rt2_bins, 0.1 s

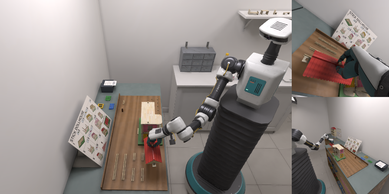R 605 -320 189, 6 -8 -100, 54 -83 10, 0, tips 16 40 122, 19 64 125, 6 43 74, -10 40 66, -21 40 59. Base. Camera 1149 86 1119, -59 -50 -63, -65 76 0

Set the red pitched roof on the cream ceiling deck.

0 127 124 146 128 128 128 255 128 128 128 128 128 128 128 128 128 128 128 128 128 128 128 128 128 128
